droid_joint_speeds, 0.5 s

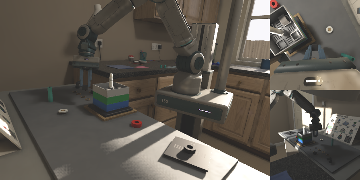R joints 24 35 -28 101 44 57 55, 480 -318 112, 26 22 -94, 75 -66 5, 21. Torso joints 475. Camera 965 258 295, -81 -53 -26, -56 83 7

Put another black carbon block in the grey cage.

[0.04, -0.28, 0.20, 0.27, -0.06, 0.13, -0.70, 0.90, 0.000]
